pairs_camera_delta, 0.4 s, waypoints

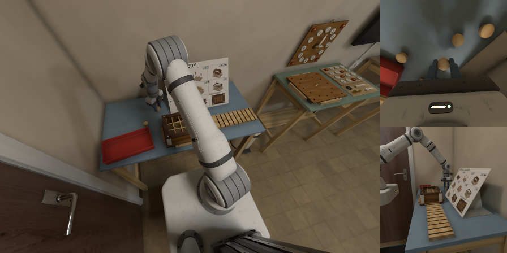R -212 -120 906, 0 56 83, 50 -71 49, 28. Base. Camera 738, 0 -56 -83

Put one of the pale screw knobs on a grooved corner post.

position x=+38 y=-11 z=-55 rotation rx=-0.1 ry=+0.1 rz=+0.0 grip=-28
